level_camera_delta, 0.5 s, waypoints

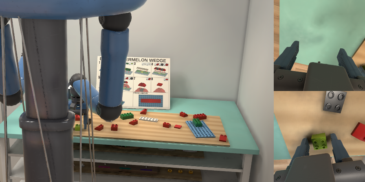R -251 738 1688, 0 100 0, 100 0 6, 53. L -498 654 1797, 0 100 0, 100 0 4, 94. Base. Camera 767, 1 31 95, 100 -4 0

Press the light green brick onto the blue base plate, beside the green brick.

R500500500500500500447 L500500500 B500500500
